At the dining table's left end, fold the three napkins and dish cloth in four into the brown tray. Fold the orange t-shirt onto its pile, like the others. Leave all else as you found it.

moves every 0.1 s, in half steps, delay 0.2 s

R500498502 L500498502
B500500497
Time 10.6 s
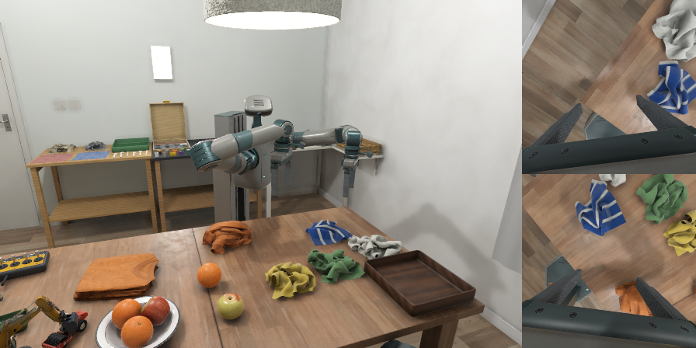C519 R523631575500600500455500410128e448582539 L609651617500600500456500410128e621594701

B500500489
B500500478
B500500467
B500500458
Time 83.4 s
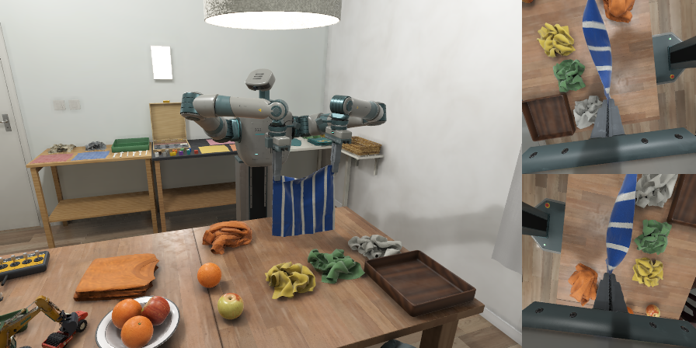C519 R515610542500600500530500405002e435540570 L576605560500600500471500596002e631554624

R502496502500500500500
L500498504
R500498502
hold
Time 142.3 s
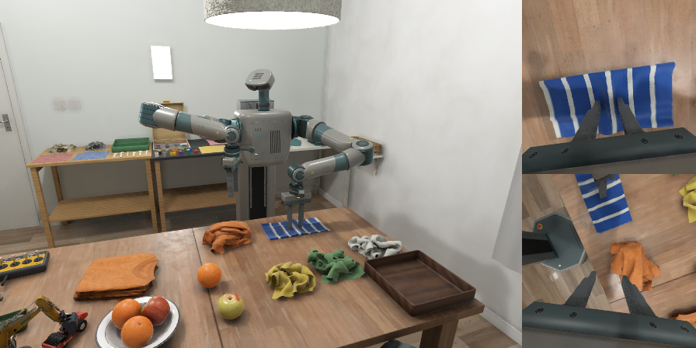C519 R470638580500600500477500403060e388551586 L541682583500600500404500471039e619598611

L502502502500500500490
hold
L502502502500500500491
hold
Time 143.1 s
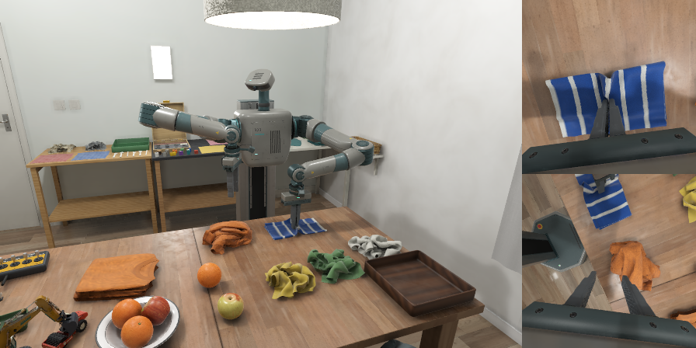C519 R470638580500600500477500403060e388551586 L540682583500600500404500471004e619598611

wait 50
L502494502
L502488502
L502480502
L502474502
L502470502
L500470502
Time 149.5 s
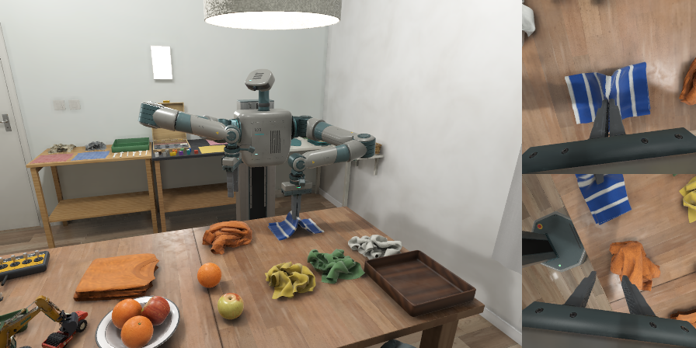C519 R470638580500600500477500403060e388551586 L541666582500600500404500471004e620588611

L504444498
L504444498
L504444498
L506446497
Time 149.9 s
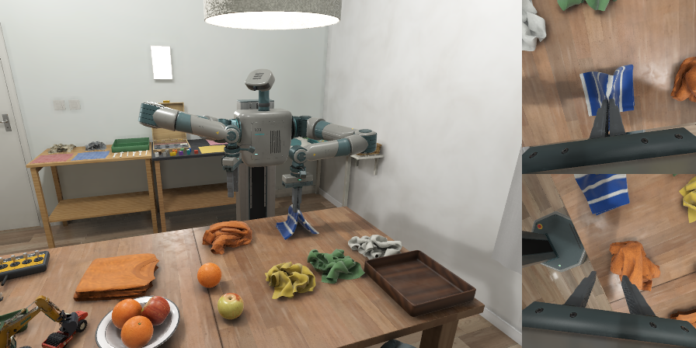C519 R470638580500600500477500403060e388551586 L541657582500600500404500471004e621582611

L509446493
L513450487
L518450480
L525452473
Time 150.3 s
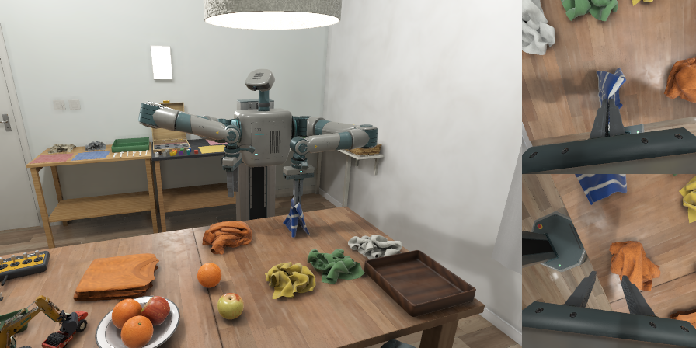C519 R470638580500600500477500403060e388551586 L543648580500600500404500471004e622577612

L530452467
L530454465
L521468476
L511484489
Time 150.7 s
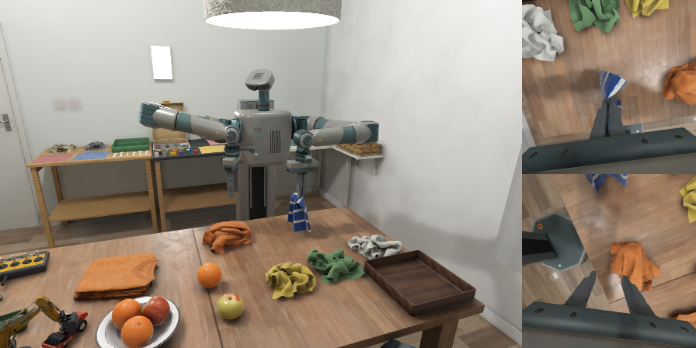C519 R470638580500600500477500403060e388551586 L547640575500600500404500471004e623572613

hold
hold
hold
hold
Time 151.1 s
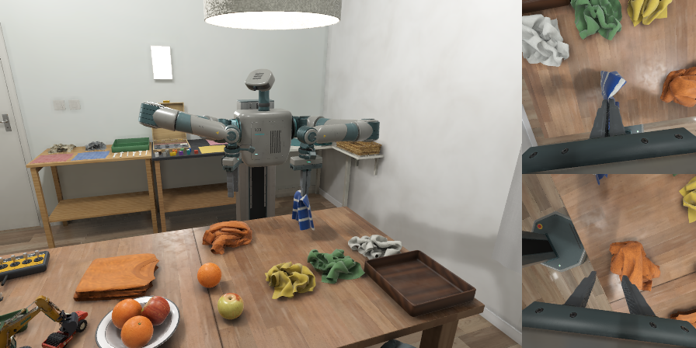C519 R470638580500600500477500403060e388551586 L548638573500600500404500471004e623571614

hold
hold
hold
hold
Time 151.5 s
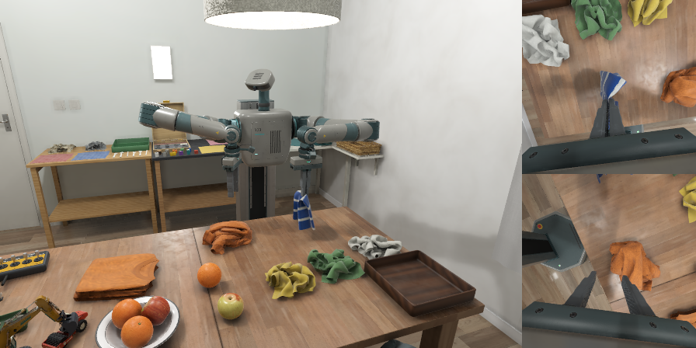C519 R470638580500600500477500403060e388551586 L548638573500600500404500471004e623571614

hold
hold
hold
hold
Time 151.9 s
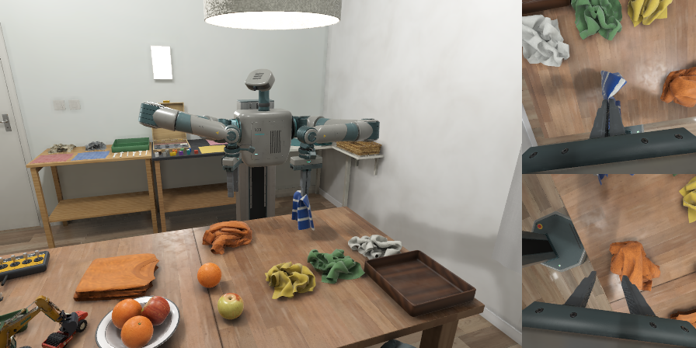C519 R470638580500600500477500403060e388551586 L548638573500600500404500471004e623571614

hold
hold
hold
hold
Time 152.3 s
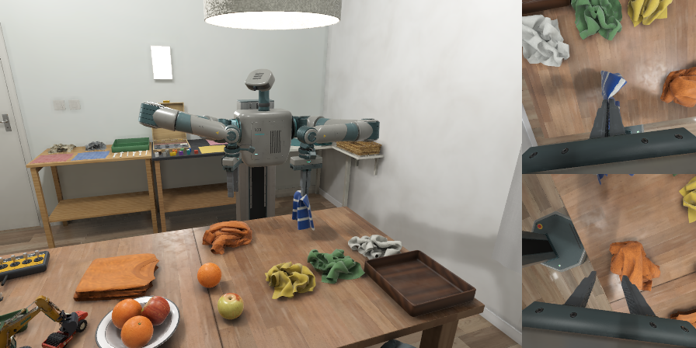C519 R470638580500600500477500403060e388551586 L548638573500600500404500471004e623571614

hold
hold
hold
hold
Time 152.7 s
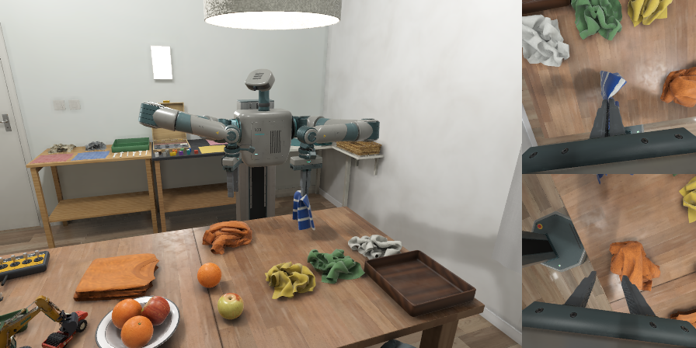C519 R470638580500600500477500403060e388551586 L548638573500600500404500471004e623571614

hold
hold
hold
hold
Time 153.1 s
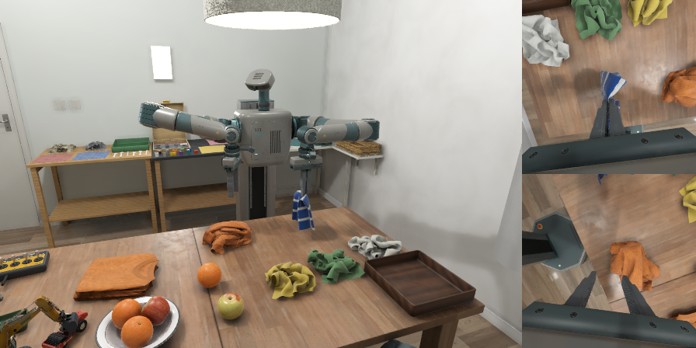C519 R470638580500600500477500403060e388551586 L548638573500600500404500471004e623571614

hold
L519482490
L537466478
L550456467e515476514
L552456464
L553460460
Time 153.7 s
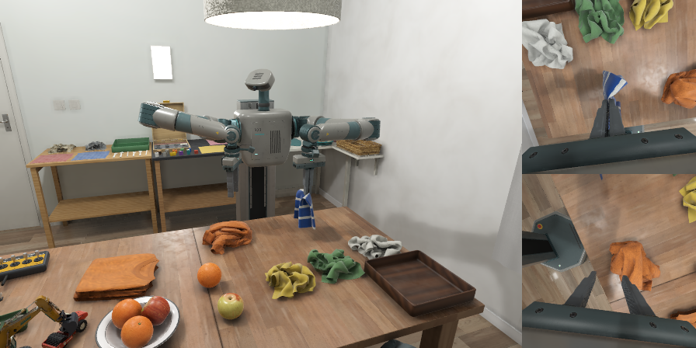C519 R470638580500600500477500403060e388551586 L553633569500600500404500471004e625569615

L553464458498500498500
L551472455
L550478453
L550484451
